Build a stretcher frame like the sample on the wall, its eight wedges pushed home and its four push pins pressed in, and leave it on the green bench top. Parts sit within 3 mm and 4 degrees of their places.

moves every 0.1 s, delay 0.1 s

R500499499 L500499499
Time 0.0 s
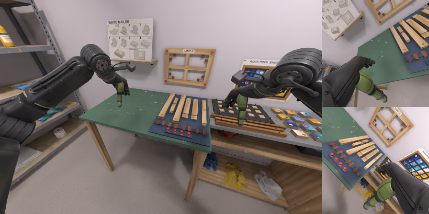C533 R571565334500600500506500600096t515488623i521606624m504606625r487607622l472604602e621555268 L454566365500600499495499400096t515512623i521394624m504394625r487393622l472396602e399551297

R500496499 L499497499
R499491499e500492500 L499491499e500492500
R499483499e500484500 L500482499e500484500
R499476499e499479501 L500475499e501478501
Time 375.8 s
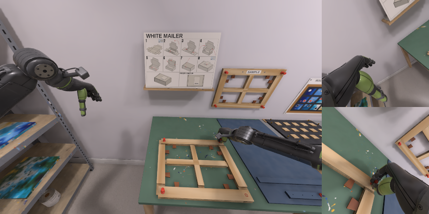C533 R595639361508599510505490599000t514542623i524553625m506559627r490543556l478542551e621566268 L422567350500600500495500400096t515512623i521394624m504394625r487393622l472396602e377556275

hold
hold
hold
R500505498
R501509497
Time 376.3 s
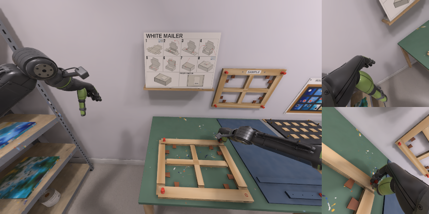C533 R595639361508599510505490599000t514542623i524553625m506559627r490543556l478542551e621566268 L422567350500600500495500400096t515512623i521394624m504394625r487393622l472396602e377556275

R501512497t500512496i499496499m500490496
R501515496
R501518496t503512496i499496498m500489495
R502522496
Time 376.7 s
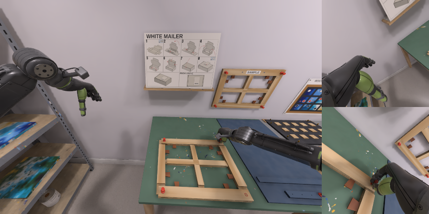C533 R595639362508599511505488599000t513543623i524553625m506560627r490543556l478542551e622566269 L422567350500600500495500400096t515512623i521394624m504394625r487393622l472396602e377556275

R503525495
R503528495
hold
R503527496
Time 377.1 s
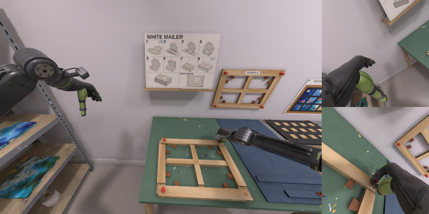C533 R595640363509599513505487599000t512544623i524553624m507561627r490543556l478542551e622567270 L423567350500600501495501400096t515512623i521394624m504394625r487393622l472396602e378556277

R503521497
R503514497
R503507498
R503501498
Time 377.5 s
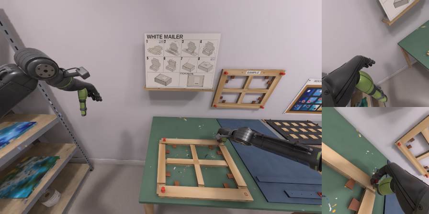C533 R595639363509599512505488599000t512543623i524553624m507561627r490543556l478542551e622567270 L423567350500600500495500400096t515512623i521394624m504394625r487393622l472396602e378556276

R502501498
hold
R500501498
Rt501512496
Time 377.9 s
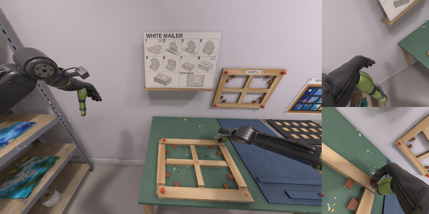C533 R595639361508599510505490599000t514542623i524553624m507560627r490543556l478542551e621566268 L422567350500600500495500400096t515512623i521394624m504394625r487393622l472396602e377556275

hold
hold
hold
hold
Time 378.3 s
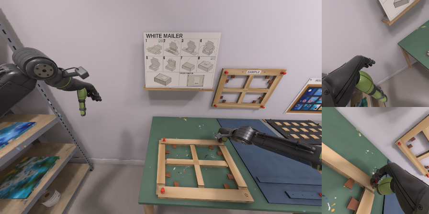C533 R595639361508599510505490599000t514542624i524553624m507560627r490543556l478542551e621566268 L422567350500600500495500400096t515512623i521394624m504394625r487393622l472396602e377556275

R501500498
R501498498
R500497499
R500495499t500508497i499498500m499491497
